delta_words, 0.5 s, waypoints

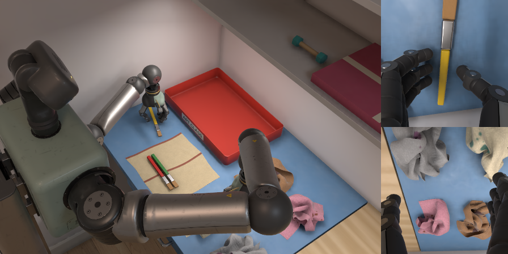R 174 1172 761, 0 100 0, -59 0 81, 126, tips 0 -75 145, 23 74 147, 0 74 147, -23 74 147. L -148 1324 1308, -1 100 0, -95 -1 -31, 34, tips 0 27 145, 23 -25 146, 0 -25 146, -23 -25 146. Base. Camera 1349, 0 73 69, 100 -1 0

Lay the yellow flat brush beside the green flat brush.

R right 0 tipaway 0 L down 7 close 5t500497500i500503500m500503500r500503500 B500500500
